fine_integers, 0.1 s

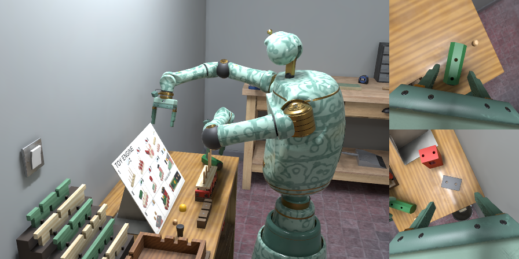R 629 -243 175, 11 32 -94, 93 -36 -1, 94. L 370 -123 69, 18 -23 -96, -77 -64 1, 67. Base. Camera 353 1619 843, 6 -93 -35, -100 -7 1
62905,-24294,17527,-24030,-16363,-4134,9396,36967,-12283,6917,26994,-12686,4029,6731,0,0,0

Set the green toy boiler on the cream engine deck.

62898,-24277,17538,-24032,-16364,-4134,9396,37069,-12516,5868,27059,-12572,4030,6731,9,17,2
